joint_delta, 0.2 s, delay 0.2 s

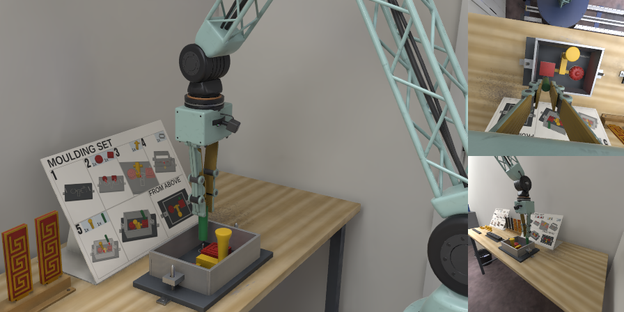R joints 44 24 117 0 38 -8, 492 -438 137, 0 0 -100, 58 82 0, 22. Torso joints 15. Base. Camera 515 907 702, -7 -95 -31, -100 6 2

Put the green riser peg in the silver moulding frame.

R500509504500486500489 B500500500
